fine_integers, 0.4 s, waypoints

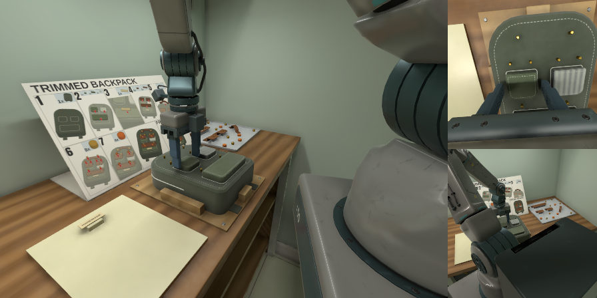R 425 -215 98, 0 0 -100, -29 -96 0, 64. Base. Camera 239 214 324, 19 -90 -40, -98 -22 3
42518,-21501,9804,31033,-4650,44,6395,0,0,0

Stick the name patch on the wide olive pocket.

49593,-12451,10975,31053,-4657,40,6395,0,0,1
